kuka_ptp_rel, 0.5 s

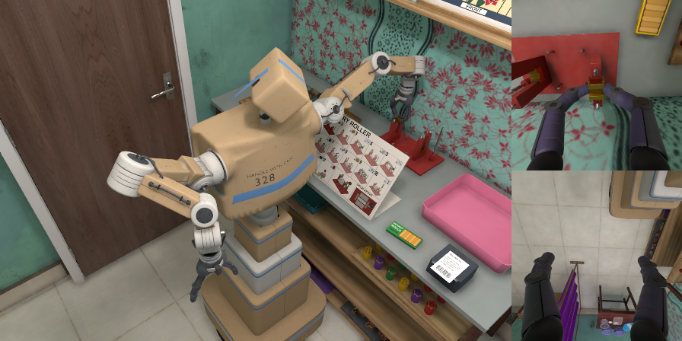R joints -14 134 16 133 -56 27 64, 274 -383 229, 0 0 -100, 0 100 0, 126, tips 0 -74 146, 0 74 147. L joints 36 110 -80 49 -65 41 39, 13 780 147, 1 0 -100, -100 2 -1, 16, tips 0 16 145, 0 -16 146. Torso joints 505. Base. Camera 899 -678 1345, -58 42 -69, 60 80 -2

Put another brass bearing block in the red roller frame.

L: PTP_REL {A1 2.89, A2 -1.38, A3 -3.10, A4 -0.36, A5 1.45, A6 -0.93, A7 0.66}
L: GRIP(1.2)
